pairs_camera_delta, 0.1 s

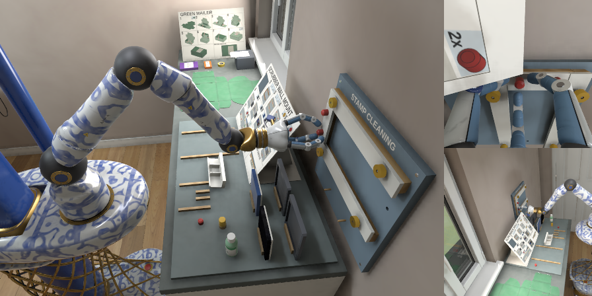R 276 -43 817, 100 -9 3, 0 -31 -95, 35, tips 0 -25 146, 23 13 147, -22 13 147. Base. Camera 801, -4 -74 -67

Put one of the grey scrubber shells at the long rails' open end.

position x=-10 y=+0 z=-1 grip=-1 thumb thumb_x=+0 thumb_y=+0 thumb_z=+0 index index_x=-1 index_y=-1 index_z=-1 middle middle_x=+0 middle_y=+0 middle_z=+0 | base forward=+0 left=+0 turn_left=+0.0
